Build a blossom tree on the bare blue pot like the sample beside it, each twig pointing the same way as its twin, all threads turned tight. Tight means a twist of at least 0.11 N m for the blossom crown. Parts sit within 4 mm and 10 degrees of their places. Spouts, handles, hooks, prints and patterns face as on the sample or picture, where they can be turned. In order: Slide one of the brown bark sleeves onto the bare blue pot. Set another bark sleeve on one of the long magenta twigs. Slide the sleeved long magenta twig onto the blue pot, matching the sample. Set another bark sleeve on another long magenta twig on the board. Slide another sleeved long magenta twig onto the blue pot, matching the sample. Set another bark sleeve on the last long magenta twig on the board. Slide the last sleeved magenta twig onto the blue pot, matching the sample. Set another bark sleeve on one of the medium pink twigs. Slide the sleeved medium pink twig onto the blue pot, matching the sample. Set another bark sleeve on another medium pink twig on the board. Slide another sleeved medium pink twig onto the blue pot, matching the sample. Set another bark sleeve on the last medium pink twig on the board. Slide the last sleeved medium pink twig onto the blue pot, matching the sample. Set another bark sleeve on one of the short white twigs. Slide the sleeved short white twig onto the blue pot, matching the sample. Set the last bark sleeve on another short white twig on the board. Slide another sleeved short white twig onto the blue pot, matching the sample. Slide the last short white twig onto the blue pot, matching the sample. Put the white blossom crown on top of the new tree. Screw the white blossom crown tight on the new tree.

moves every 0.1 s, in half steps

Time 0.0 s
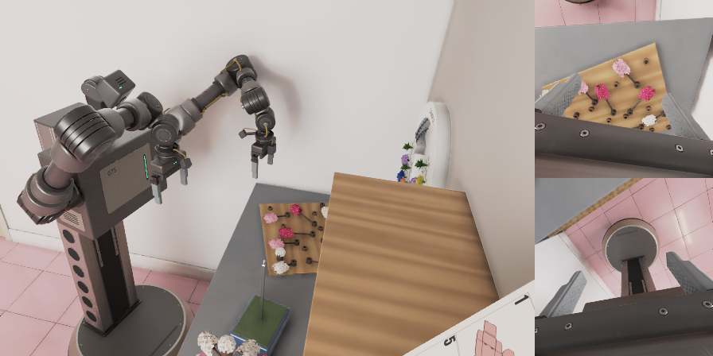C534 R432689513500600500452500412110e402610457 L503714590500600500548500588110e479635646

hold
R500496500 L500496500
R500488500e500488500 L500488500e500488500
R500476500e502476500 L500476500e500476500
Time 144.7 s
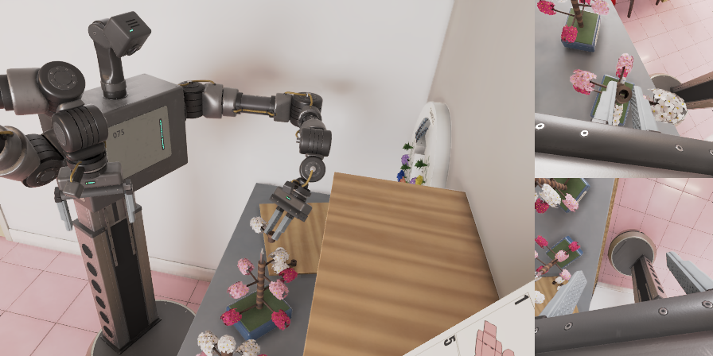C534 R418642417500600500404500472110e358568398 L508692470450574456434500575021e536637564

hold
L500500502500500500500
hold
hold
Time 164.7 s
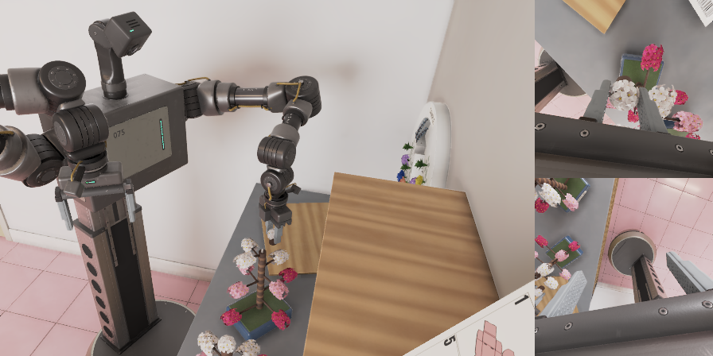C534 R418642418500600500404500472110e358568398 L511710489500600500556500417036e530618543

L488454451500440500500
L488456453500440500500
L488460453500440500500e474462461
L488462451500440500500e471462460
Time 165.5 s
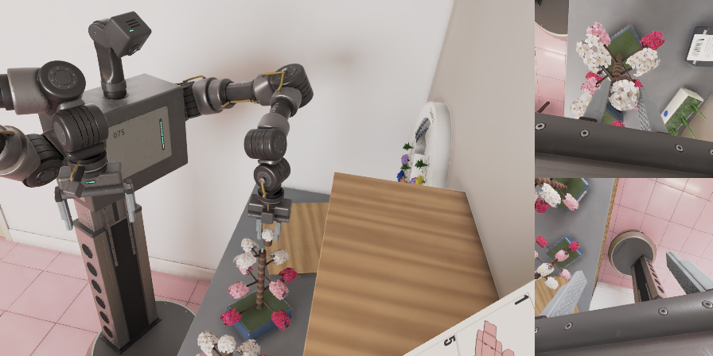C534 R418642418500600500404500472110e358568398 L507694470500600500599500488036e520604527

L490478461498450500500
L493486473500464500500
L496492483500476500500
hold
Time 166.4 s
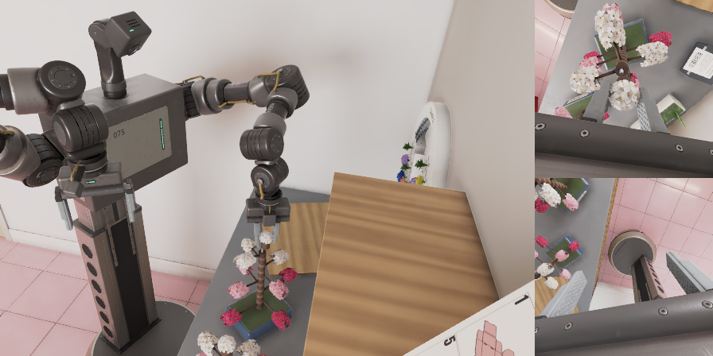C534 R418642418500600500404500472110e358568398 L505692464500600500599500512036e516603522

L490510511
L490514511
L496516507
L499516502
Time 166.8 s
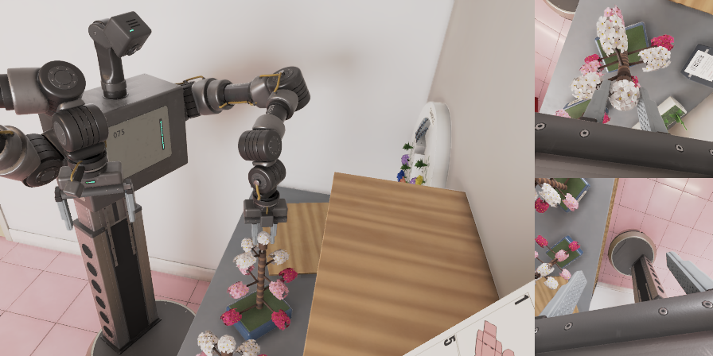C534 R418642418500600500404500472110e358568398 L504694466500600500599500511036e517605522

L498514500
L498512500
L500510500
hold
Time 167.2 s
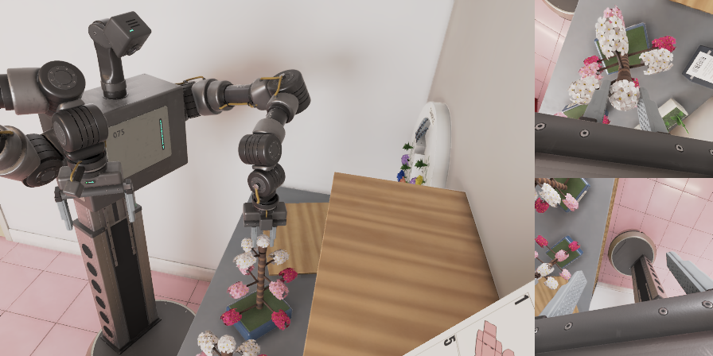C534 R418642418500600500404500472110e358568398 L503697466500600500599500511036e518607522

hold
hold
hold
L501502498500548500500
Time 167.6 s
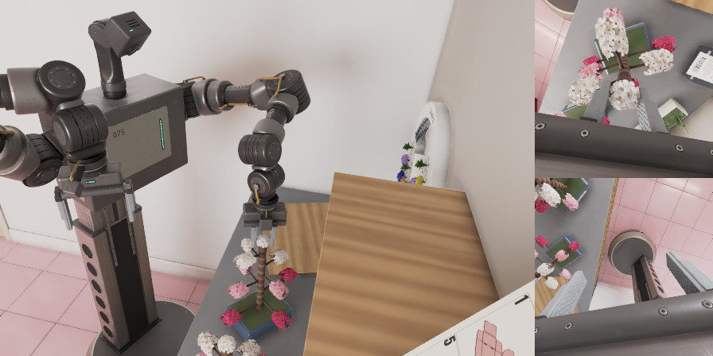C534 R418642418500600500404500472110e358568398 L503697466500600500600500509036e518607522

L501502498500596500500e488478495
L501502498500624500500
L501502498500624500500
L501502498500624500500
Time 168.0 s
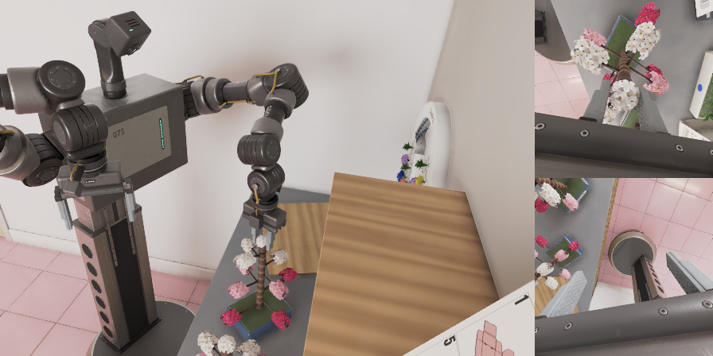C534 R418642418500600500404500472110e358568398 L503697466500600500574500432036e516603521

L501502498500626500500e482472492
L501502498500626500500
L501502498500624498500
L501502498500626500500
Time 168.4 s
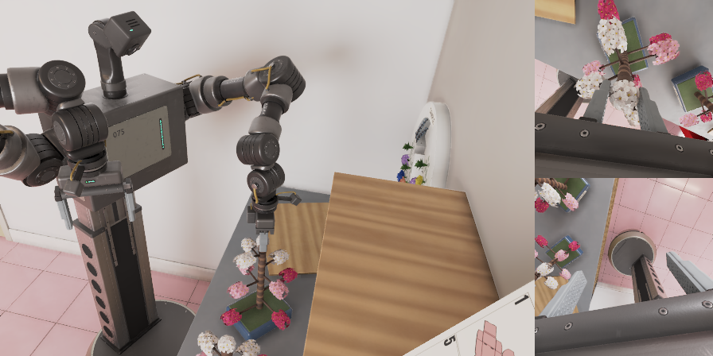C534 R418642418500600500404500472110e358568398 L503697466500600500495500400036e513598520

L501502498500626500500e480474493
L500502498500626500500
L500502498498626500500e493490498
L500502498498626500500e505504503
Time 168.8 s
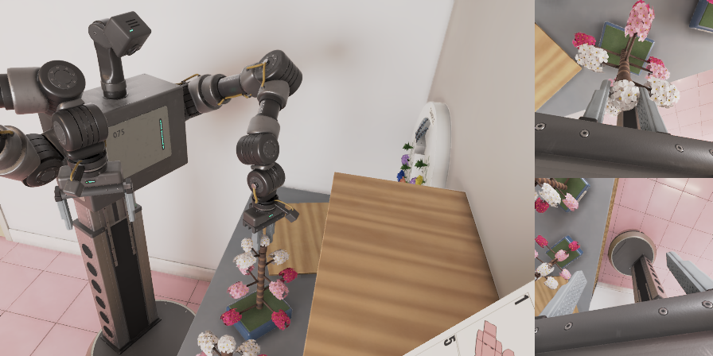C534 R418642418500600500404500472110e358568398 L503697466500600500420500440036e510593519

L500502498500626500500
L500502498500626500500e502504500
L500502498498624500500
L500502498500626500500e504506501
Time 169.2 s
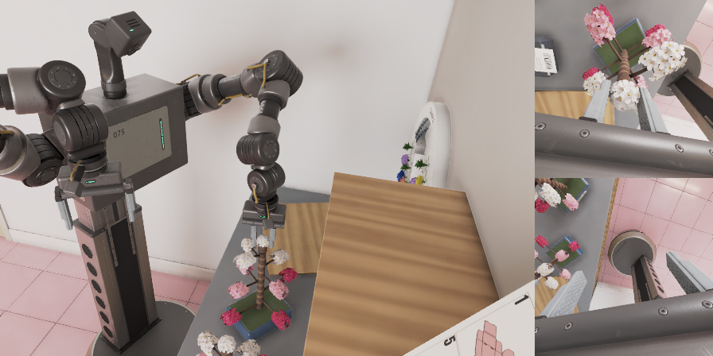C534 R418642418500600500404500472110e358568398 L504697466500600500403500524036e510594519

L500502498500624500500
L500502498500624500500e505506503
L500502500500626500500
L500502500500624500500e504504501
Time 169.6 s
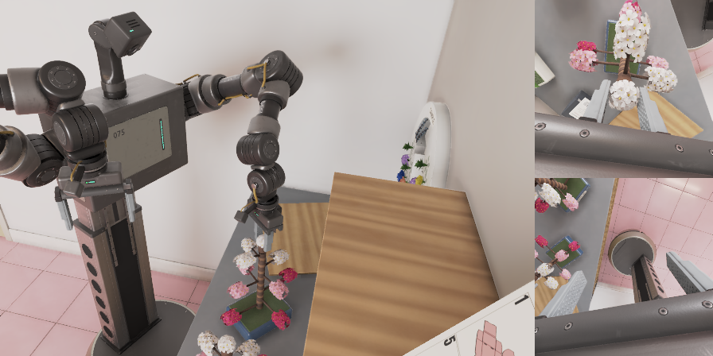C534 R418642418500600500404500472110e357568398 L504697466500600500457500590036e510594520

L500502500500616500500
L502502500500574502500
L500502500500530500500
hold
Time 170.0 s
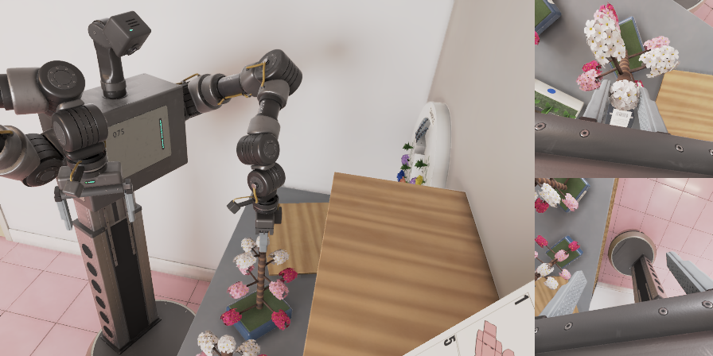C534 R418642418500600500404500472110e358568398 L504697466500600500500500600036e509593519

hold
R502500500 L502502500500500500510
L502502500500500500509
hold
R500500500 L500502500
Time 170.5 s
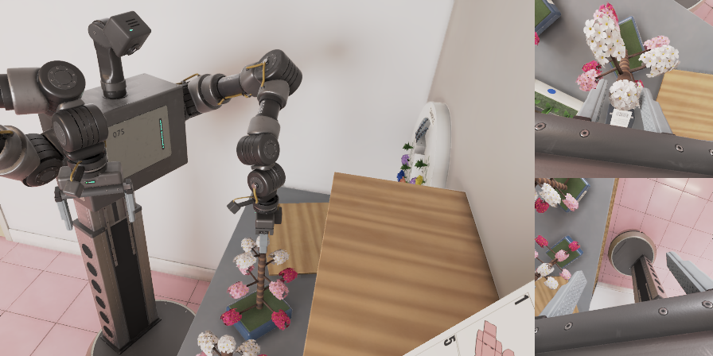C534 R418642418500600500404500472110e358568398 L504697466500600500500500600045e509593519

L500500498500492500500
L498498499500454500500
L498496500500412500500
L500498502500388500500
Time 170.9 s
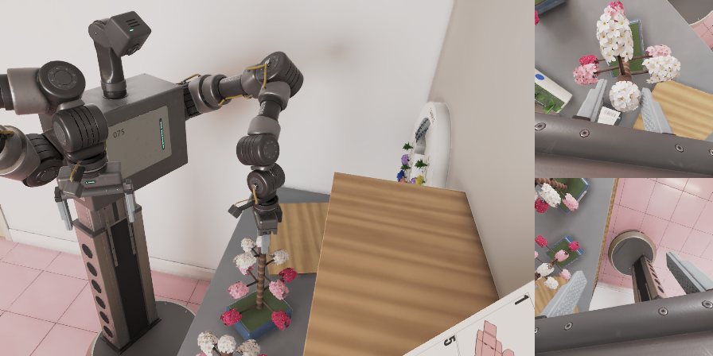C534 R418642418500600500404500472110e358568398 L503697466500600500470500595045e511595520

L502500501500382500500
L502502500500380500500
L500500500500382500500
L500500500500384500500
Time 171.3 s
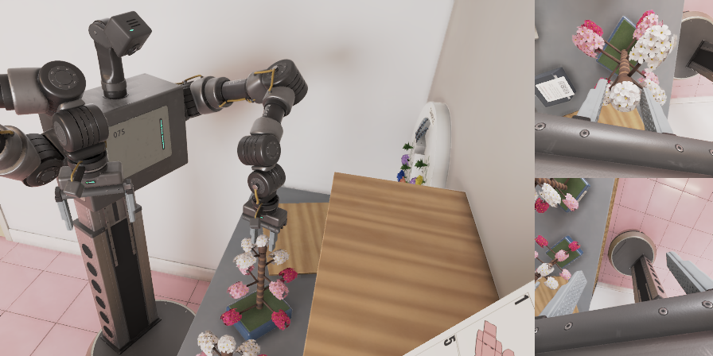C534 R418642418500600500404500472110e358568398 L504697466500600500409500541045e514600521

L498500500500384500500
L498500500500382500500e509518502
L500500500500382500500
L500500500500384500500
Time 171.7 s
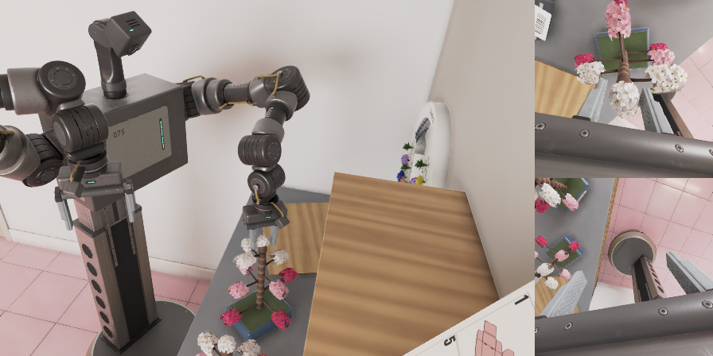C534 R418642418500600500404500472110e358568398 L504697466500600500408500460045e517605522

L500500500500384500500e504510501
L500500500500384500500e500500500
L500498500500382500500
L498500500500380500500e500500500
